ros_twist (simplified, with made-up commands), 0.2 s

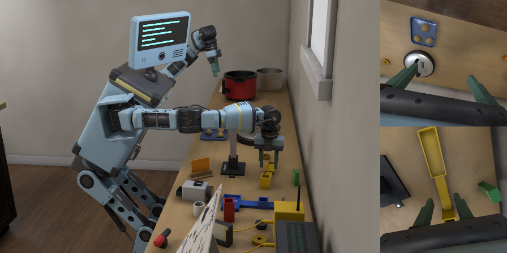R 682 -283 65, 0 0 -100, 99 -13 0, 45. L 403 318 309, 21 -1 -98, -1 100 -1, 110. Base. Camera 669 -1886 792, -17 93 -33, 98 17 -3

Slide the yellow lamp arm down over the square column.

right_twist: {linear: {x: 0.000, y: 0.000, z: -0.065}, angular: {x: 0.00, y: 0.00, z: 0.02}}
right_gripper: {position: 0.045}
left_twist: {linear: {x: 0.000, y: 0.000, z: 0.000}, angular: {x: 0.00, y: 0.00, z: 0.00}}
left_gripper: {position: 0.110}
cmd_vel: {linear: {x: 0.000, y: 0.000}, angular: {z: 0.00}}
